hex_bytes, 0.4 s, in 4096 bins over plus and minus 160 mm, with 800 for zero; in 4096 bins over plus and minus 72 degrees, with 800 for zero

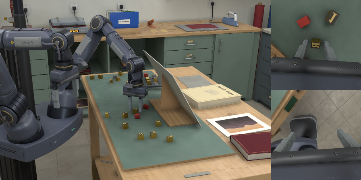R -256 492 1195, 0 100 0, -42 0 -91, 110. L 1 692 1554, 0 100 0, -93 0 36, 40. Base. Camera 1587, 0 36 93, 100 0 0

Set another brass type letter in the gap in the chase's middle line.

8008008008008008000008137FE7FE7FE8007F2FB1800800800
